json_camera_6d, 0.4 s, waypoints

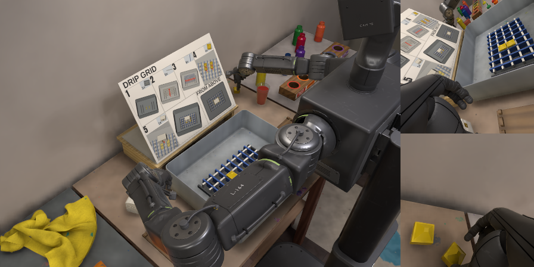R 162 -217 1676, -1 71 70, -14 -69 71, 24, tips 13 14 104, 13 64 105, 6 36 62, -8 34 55, -18 33 50. L -108 175 1105, 0 71 70, -25 68 -69, 44, tips 12 -11 105, 20 -67 105, 5 -67 106, -8 -34 56, -18 -33 50. Base. Camera 1060, 0 -71 -70
{"right": {"position": [0.162, -0.217, 1.676], "rotation": [-0.990, 0.093, -0.104, -0.140, -0.694, 0.706], "gripper": 0.024, "thumb": [0.013, 0.014, 0.104], "index": [0.013, 0.064, 0.105], "middle": [0.006, 0.036, 0.062], "ring": [-0.008, 0.034, 0.055], "little": [-0.018, 0.033, 0.050]}, "left": {"position": [-0.108, 0.175, 1.105], "rotation": [0.969, 0.174, -0.177, -0.249, 0.681, -0.688], "gripper": 0.044, "thumb": [0.012, -0.011, 0.105], "index": [0.020, -0.067, 0.105], "middle": [0.005, -0.067, 0.106], "ring": [-0.008, -0.034, 0.056], "little": [-0.018, -0.033, 0.050]}, "base": [0.000, 0.000, 0.000]}

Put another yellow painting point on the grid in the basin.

{"right": {"position": [0.162, -0.204, 1.689], "rotation": [-0.990, 0.093, -0.105, -0.140, -0.695, 0.705], "gripper": 0.026, "thumb": [0.013, 0.013, 0.104], "index": [0.013, 0.066, 0.105], "middle": [0.006, 0.037, 0.062], "ring": [-0.008, 0.034, 0.055], "little": [-0.018, 0.033, 0.050]}, "left": {"position": [-0.108, 0.175, 1.105], "rotation": [0.969, 0.174, -0.177, -0.249, 0.682, -0.688], "gripper": 0.044, "thumb": [0.012, -0.011, 0.105], "index": [0.020, -0.067, 0.105], "middle": [0.005, -0.067, 0.106], "ring": [-0.008, -0.034, 0.055], "little": [-0.018, -0.033, 0.050]}, "base": [0.000, 0.000, 0.000]}
